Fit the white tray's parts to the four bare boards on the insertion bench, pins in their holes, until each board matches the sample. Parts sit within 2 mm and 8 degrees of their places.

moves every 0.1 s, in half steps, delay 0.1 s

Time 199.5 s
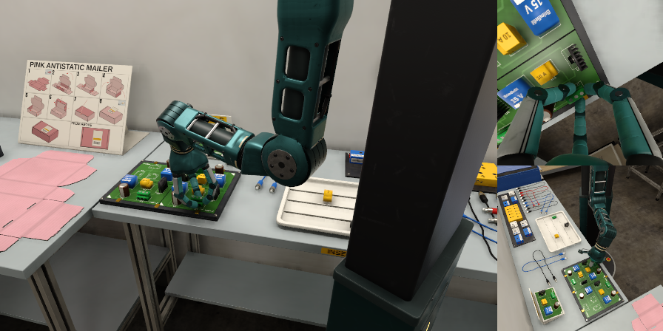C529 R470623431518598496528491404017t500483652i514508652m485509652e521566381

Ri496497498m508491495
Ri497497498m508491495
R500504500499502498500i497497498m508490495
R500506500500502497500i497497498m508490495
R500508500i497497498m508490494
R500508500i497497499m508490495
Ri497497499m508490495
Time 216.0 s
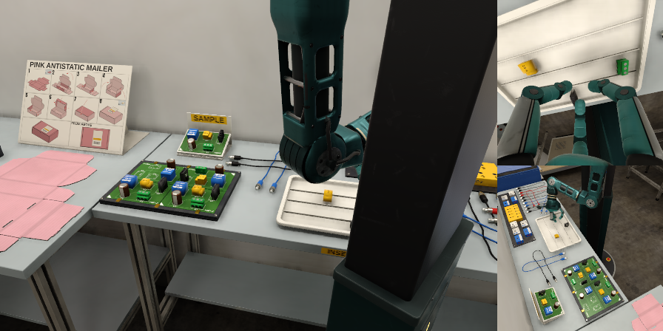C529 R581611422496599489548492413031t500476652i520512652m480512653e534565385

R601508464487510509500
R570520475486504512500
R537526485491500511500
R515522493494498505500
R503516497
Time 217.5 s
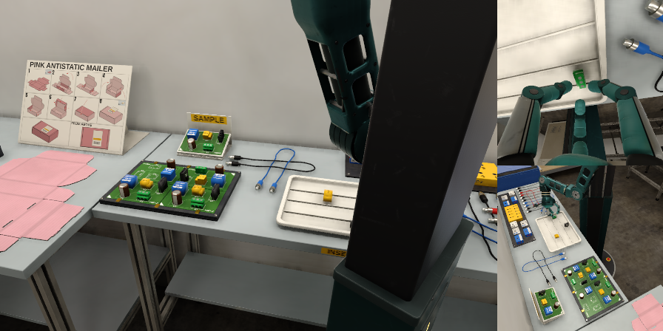C529 R597621416490597478559488421031t500476652i520512652m480512653e551560391

R500528500500472500500t500503500i498499500m503498500
R500522500500480500500t500505500i496497500m505497500
R500514500500488500500t500505500
R500508500t500505500i495497500m505497500
R500502500t500502499i498499499m503498499
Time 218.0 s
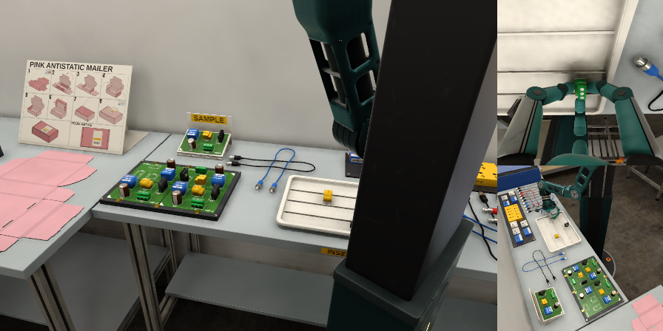C529 R597626416494597477571488431021t500482653i517510653m484509653e553559392

Rt500504498i494497497m506496497
Rt500507496i491495494m510494494
Ri491495495m509495495
Rt500507497i491495496
Rt500507497
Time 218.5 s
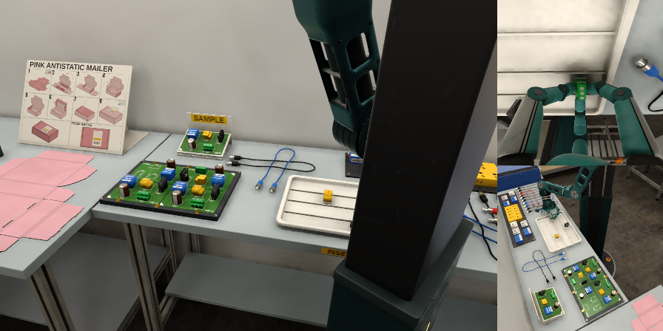C529 R597626416494597477571488431017t500483652i515509651m487507651e553559392

Ri491494496
Rt500508497
Ri491494496
R500498500i490494495
R500490500500508500500i490493495
R498478501502522499500
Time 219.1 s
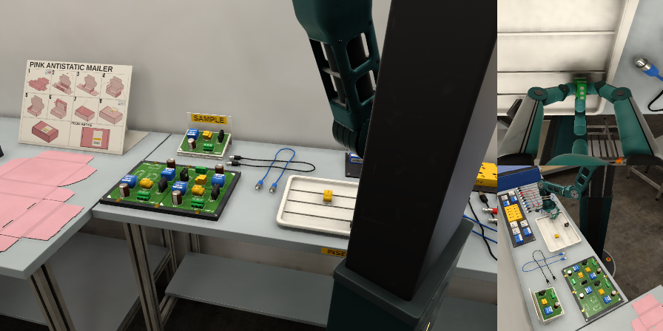C529 R597626416493597477571488430016t500483652i515509652m487507651e553559392

R493452504508540488500
R480430507515548477500i491493495
R453414516521514466500i491493495
R430412525522470458500i491493495
R412420535517438452500i491493495
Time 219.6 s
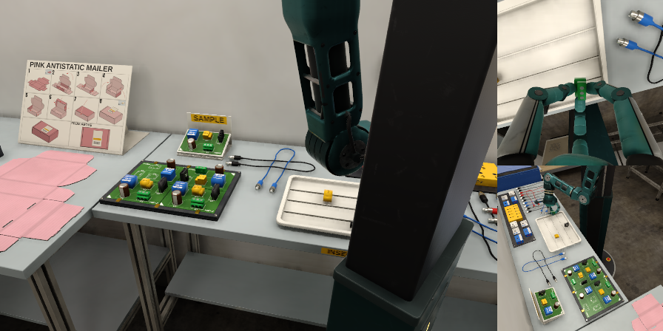C529 R591610418507599489553487416016t500483652i515509652m487507651e540564386

R405436539514424451500i491493495m507496497
R403462540506416458500i491492495
R403486540501412465500i491492495
R404500542497410469500i491492495
R405502539493408470500i491492495
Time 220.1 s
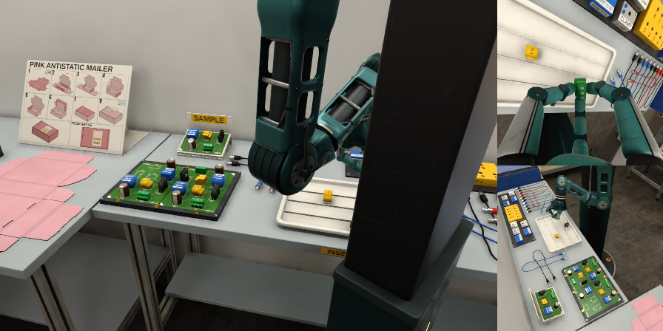C529 R568599429542589516587466465016t500483652i515509652m487507651e515565374

R403502540493406470500i491492495
R403504540493406470500i491492495
R403502540493406470500i491492495
R403500537494406468500i491492495m506496497
R403498537495406470500i491492495m506496497
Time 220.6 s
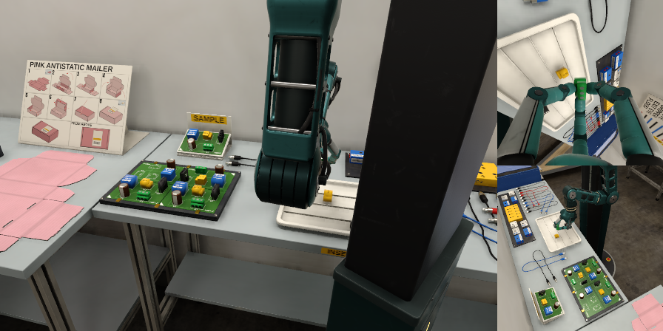C529 R543599440540579546571441539016t500483652i515509652m487507651e516563360

R403496537497408469500i491492495m506496497
R403494537500412469500i491491495m506496497
R403496537500414469500t500509496i491491495m506496497
R403496537501416467500i491491495m506496497
R403496537503418469500i491491495m506496497
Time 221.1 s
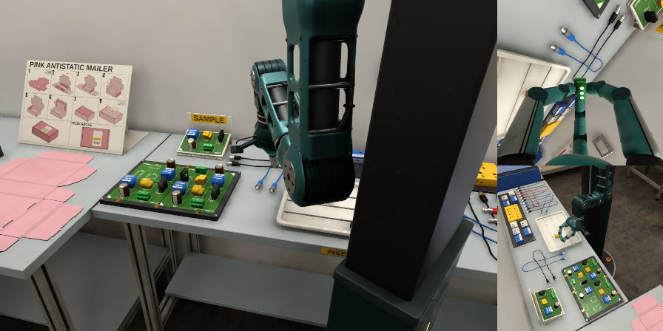C529 R515597451512571569496430572016t500483652i515509652m487507651e528564364

R405496536503422469500i491491494m506496497
R406496538501424467500i491491494m506496497
R406498538498426467500i491491494m505496497
R406498538498428467500i491491495
R406498538496432467500i491491495m505496498
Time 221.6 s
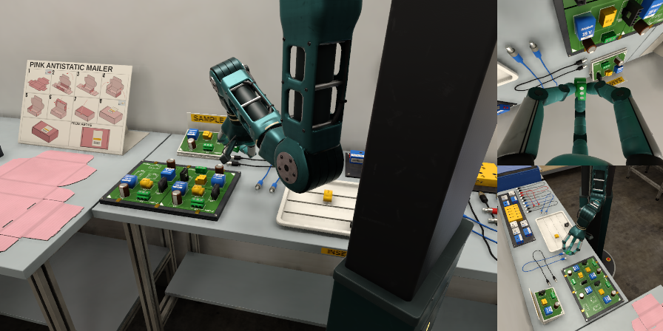C529 R490597460485571569435441547016t500483652i515509652m487508651e524566378

R406500538493432467500i491491495m505496498
R406500538489434465500i491491495m505496498
R406500538486434465500i491491494m505496497
R406500538484436466500i491491494m505496497
R406502538483436467500i491491494m505496497
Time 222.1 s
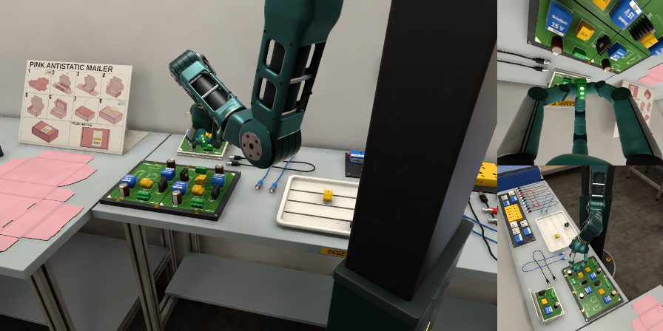C529 R466597469474584548405469503016t500483652i515509652m487508652e507563396

R406502538484436469500i491491495
R406502538484436472500i491491495m505496498
R407502539484436475500i491490495m505496498
R407502539485436476500i491490494
R410504537486440480500i491490494m505496497
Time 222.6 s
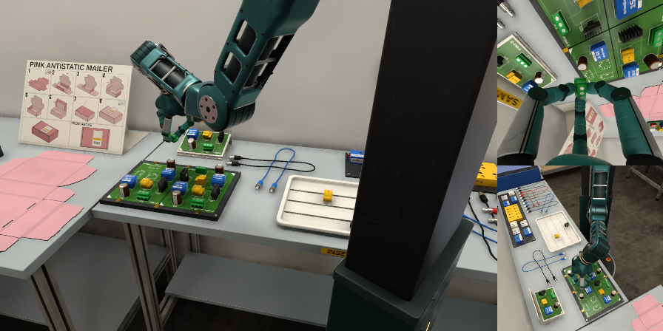C529 R442598479478595520413489453016t500483652i515509652m487508652e487550414

R418504533486448483500i491490494m505496497
R440504525490460488500i491490494m505496497
R460506515494474492500i491490494m504496498
R482512507495486497500i491490494m504496498
R493514504t501509496i491490494m504496498
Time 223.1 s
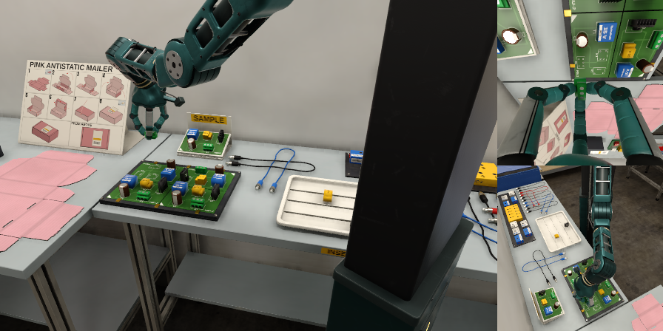C529 R428600484484599505430493429016t500483652i515509652m487508652e474536423

Rt501509496i492490495m504496498
Rt501509496i492490495m504496498
R500500500i492490494m504496497
Rt501509496i491490494m504496498
R502502499t501509496i491490494m504496498
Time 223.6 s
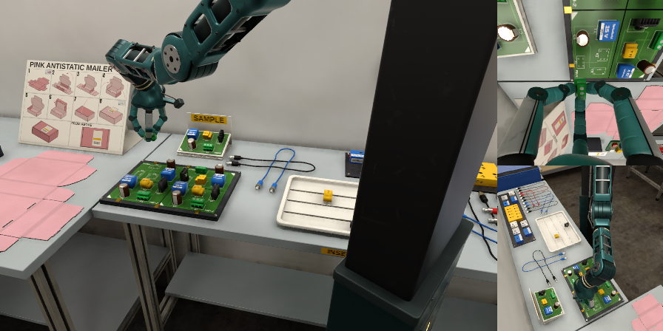C529 R428602484484599504431492428016t500483652i515509652m487508652e473534425

R502510499t501509496i492490495m504497498e500512497
R500524500t501509496i492490495m504496498e499526498
R500542500t501506497i495493496m501498499e499540498
R498552501i494493496m501498499e498544501
R500556500t501507497i494493496m501498499e498544501
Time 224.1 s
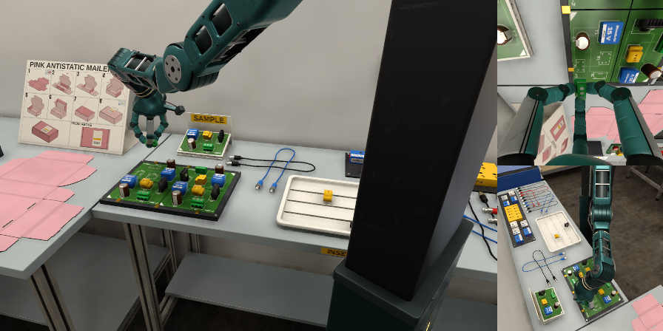C529 R428609484484599504431492428017t500483652i515509652m486508652e473541425

R500550500i494493496m502498499e500544500
R500546500i494493496m502498499e500544500
R500542500i494493496m502498499e500546500
R500534500i494493496m502498499e500548497
Ri494493496m502498499e502534496
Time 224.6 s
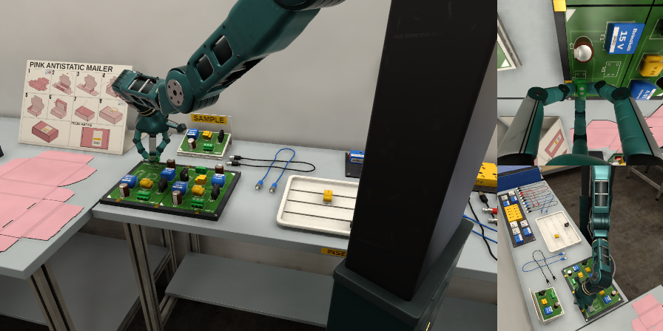C529 R428620484484599504431492428017t500483652i515509652m486508652e473550425

R500504500i494493496m502498499
Ri494493496m502498499
Ri494493497m502498499
Ri494493497m502498499
R500502500i494493497m502498499
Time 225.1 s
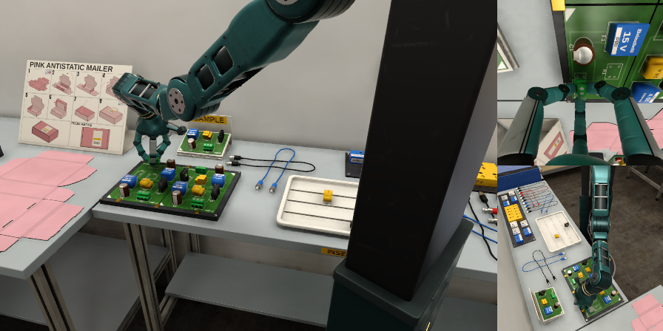C529 R428622484484599504431492428017t500483652i516509652m486508652e473554424

R500506500501502502500i494493496m502498499
R502512499503502503500i494493496m502498499
R502514499503502503500i494493496m502498499
R502512499i494493496m502498499
Ri494493496m502498499
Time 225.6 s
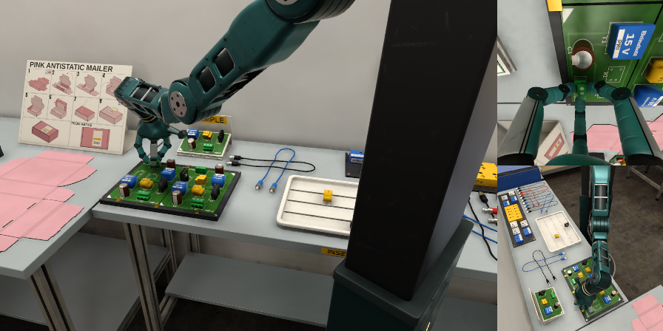C529 R428624484482598506430492429017t500483652i515509652m486508652e474555424

Ri494493496m502498499
Ri494493496m502498499
R500500500i494493496m502498499
Ri494493496m502498499
Ri494493497m502498499
Rt500506497i495494497m502498499
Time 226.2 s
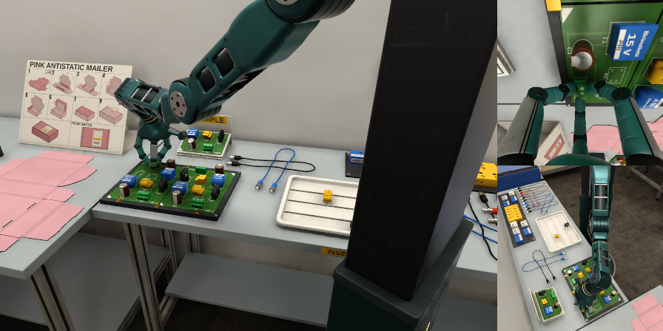C529 R428624484482598506430492429017t500483652i515509652m486508652e474555424

R500502500t500502499i498497499m501499500
Rt500499500i500500499m499500500
R500502500i501501500m499501500
Rt500498500i501501500m498501500
Rt500498500i502501500m497501500
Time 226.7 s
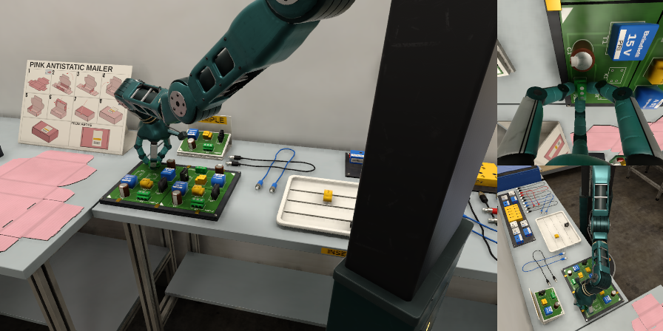C529 R428624484482598506430492429020t500482652i517510652m485508652e474555424

R500500500t500496500i503502500m497502500
R500492500t500496500i504502500
R500482500t500496500
R502458499500502500500t500499500i501500500m498501500
R506438498500504500500t500498500i501501500m496502500
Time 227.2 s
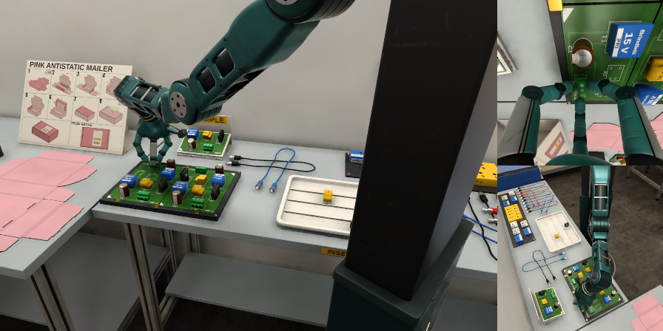C529 R428620484482598506430492429028t500477652i520512652m482510652e475556423

R518440493504516505500t500497501i502501501
R534460487508530509500m497502501
R553482482512546514500
R566494478516558518500m499501500
R573500475518566524500
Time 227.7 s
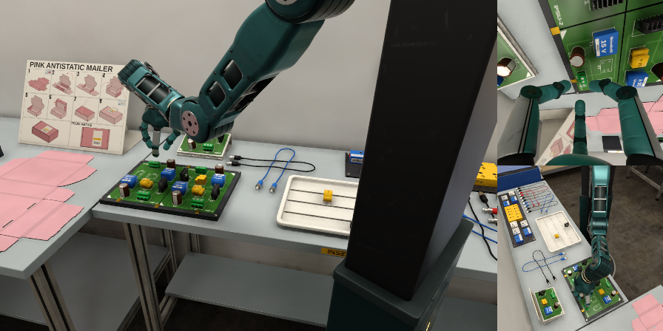C529 R438611481477595521413489453034t500474653i522513653m478513653e483567416

R575500473519570531500
R576500475518570537500
R576500475516568541500
R576500475516566544500
R574498476513564546500
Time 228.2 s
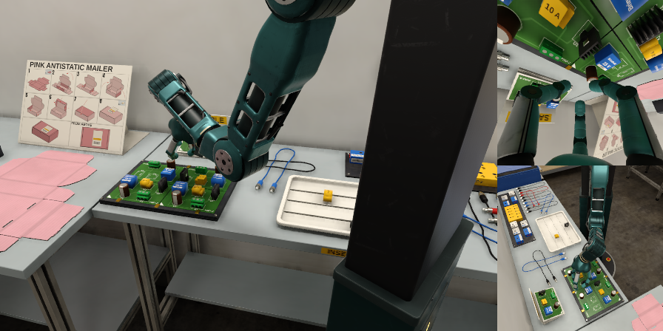C529 R457610475469580552408461506035t500474653i522513653m478513652e501580402

R574496476509564548500
R576496475505564549500
R576498475499562548500
R576498478495560546500
R576498478490560547500
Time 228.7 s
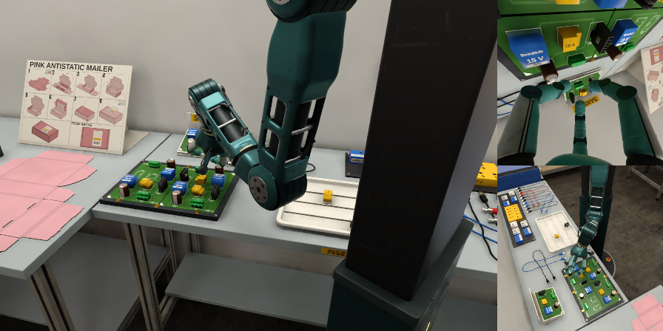C529 R474609470472566569443430543035t500474653i522513653m478513652e515585390

R577498477488560547500
R577500474483562545500
R577500474482562544500
R577502474481564545500
R579502475481566545500
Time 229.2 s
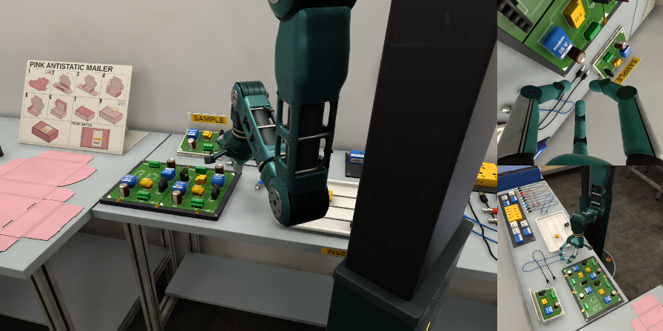C529 R495609463485567573505427568035t500474653i522513653m478513652e523586378

R579504475479568547500
R577504474479570547500
R577504474479572544500
R577504474478574542500
R577502474477578541500
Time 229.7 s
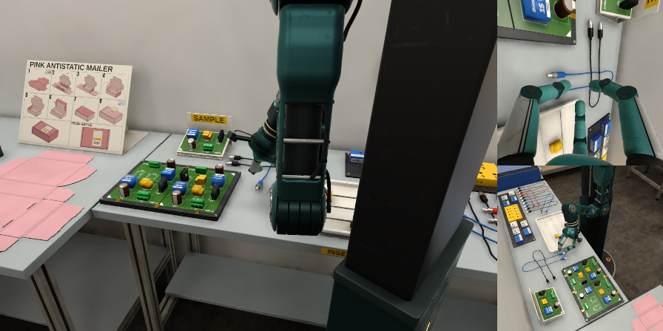C529 R517610456500578563575459551035t500474653i522513653m478513652e521585369

R579500472475580542500
R579500472474582538500
R579500472471586537500
R576500472469588534500
R576500472466588531500
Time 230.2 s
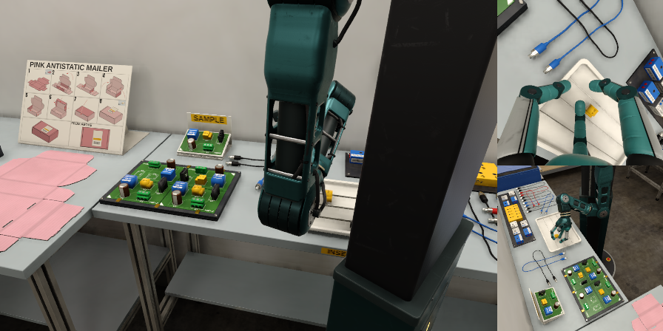C529 R535610449508591541600493495035t500474653i522513653m478513652e518585372

R575504473464586528500
R569506476464580525500
R553518479466562521500
R535534486470540517500
R519536492479522510500
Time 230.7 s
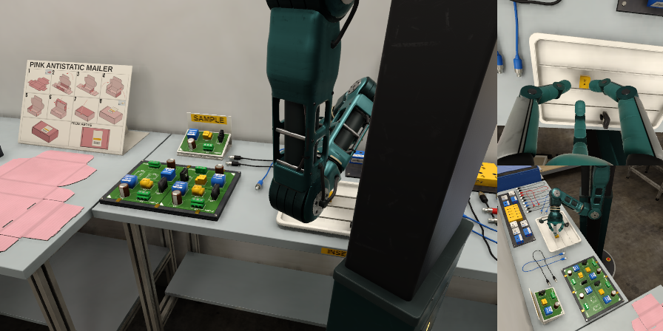C529 R552613442502600506576503435035t500474653i522513653m478513652e524586382

R507526496
R500514497
R499506498
hold
hold
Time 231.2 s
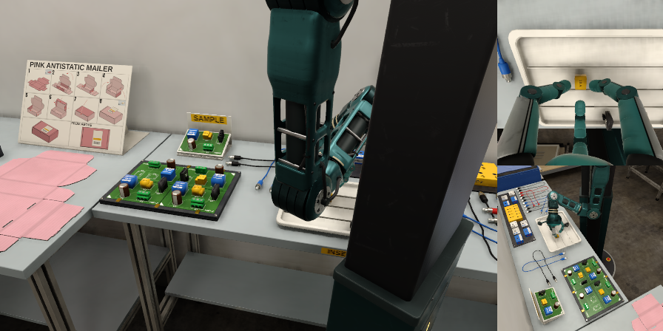C529 R553618441500600500571500430035t500474653i522513653m478513652e525586383

hold
R500506500
R499514498500502500500
R500526497
R500536497502502499500t500503500i497499500m502499500
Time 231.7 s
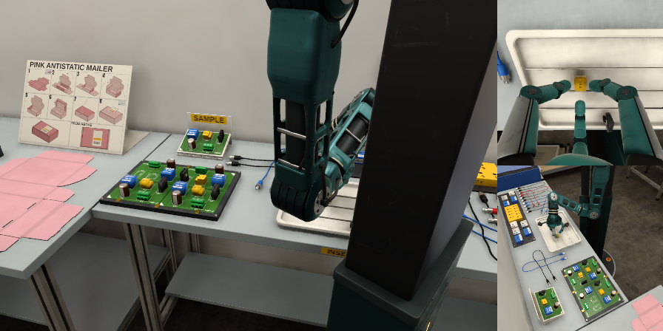C529 R553621441500600500571500430035t500474653i522513653m478513652e525586382

R500532497t500505500i496497500m504498500
R500520500t500505500
R501508502t500505500i495497500m504498500
R500504500t500501500i499499500m501500500
Rt500505497i493496496m506497497
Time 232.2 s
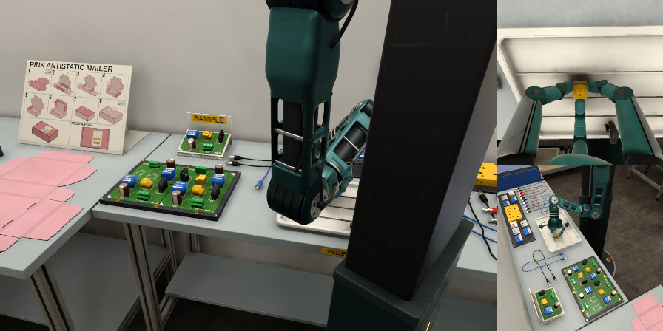C529 R554626441500600501571500429025t500479653i518510653m482510652e523586381

Rt500510495i487493493m511494494
Rt500512494i485491491m514492492
Rt500510496i488493494m510494495
Rt500508497i490494495m506496497
hold
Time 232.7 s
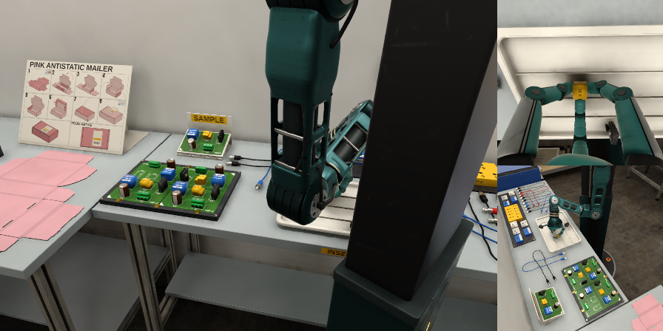C529 R553626440500600500571500429021t500480652i517510652m485509650e523586381

hold
R500488500
R498474501502498499500
R490448503512490495500
R480428507522478489500
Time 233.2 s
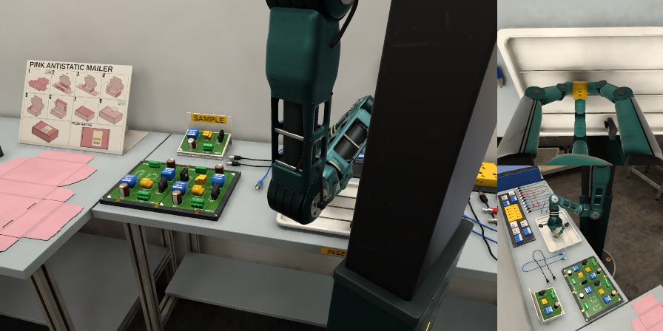C529 R553620441502600504573501431021t500480652i517510652m484509650e523586381

R462430511530456483500
R445446515536436477500t500510495i489493494m508495496
R430470520539422472500t500511495i487492493m509494495
R424488522539416469500t500512494i486491492m511493494
R423498523538412468500i486490492
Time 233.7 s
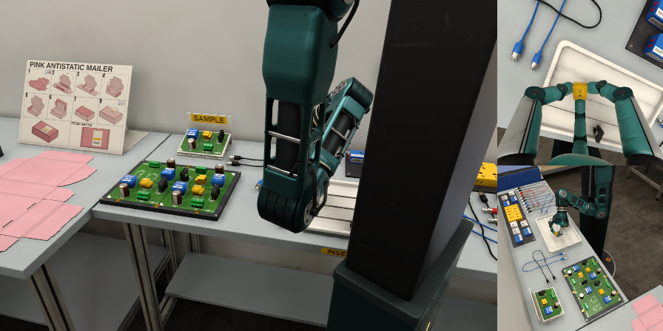C529 R539609446510592538598497481021t500481652i517510651m485509650e517585372

R423500523537412466500i486490493m511493495
R423502523533412464500i486490492
R422502522529414463500i486490492m510493495
R422502522526416460500i486490492
R420504523525418458500i486490492
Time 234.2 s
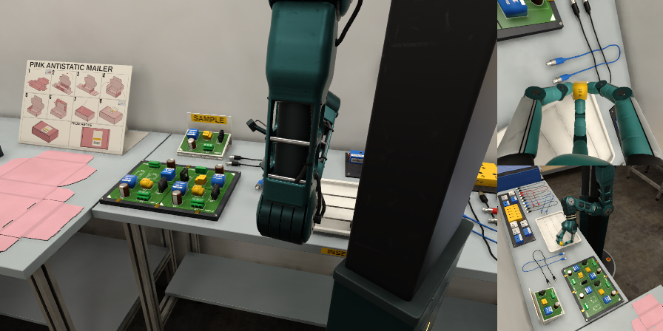C529 R520608452498577564584466543021t500481651i517510652m485509651e517584365

R420502523522420458500i486490492
R419500522522422458500i486490492m510493494
R420498520523426457500i486490492m510493494
R420498520523428457500i486490492m510493494
R419496519523430457500i486490492m510493495
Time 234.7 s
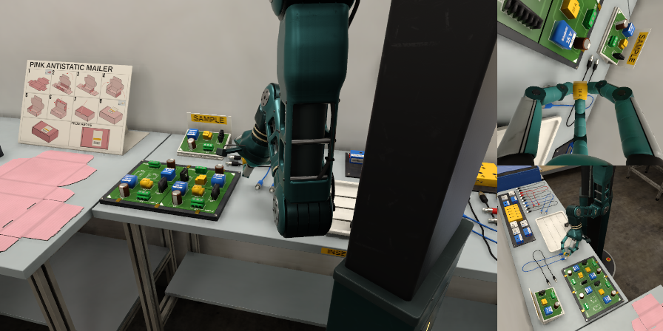C529 R497608458477566571514430570021t500481651i517510652m485509650e524585370

R419498519522432455500i486490492m510493495
R421498518522434455500i486489492m510493495
R421498518521436453500i486489492
R421498518521438453500i486489492m510493494
R421498518518438453500i486489492m510493494
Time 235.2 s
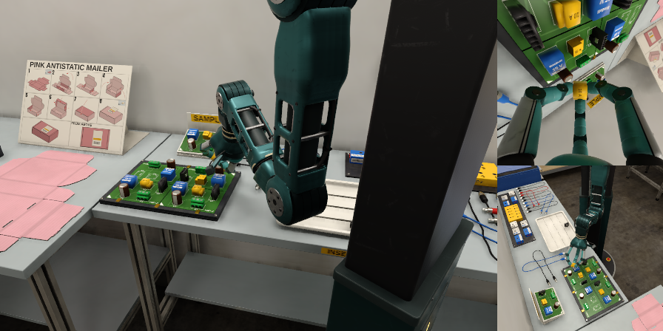C529 R478608462464565567454425548021t500481651i517510652m485509651e522586380

R422498516515438453500i486489492m510493495
R424498515513438450500i486489492m510493495
R424498515507438449500i486489492m510493495
R422500513501438449500i487489492m510493495
R425500514494438447500i487489492m510493495
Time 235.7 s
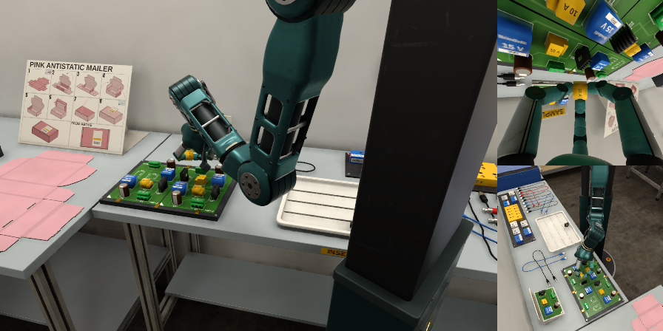C529 R458608466461576552412453502021t500481651i517510652m485509651e510584392

R425500514489436447500i487489492m510493495
R427498512482436445500i487489492m510493494
R428500511475436445500i487489492m510493494
R430502510473438450500i487489492m510493494
R435508510472440455500i487488492m510493495
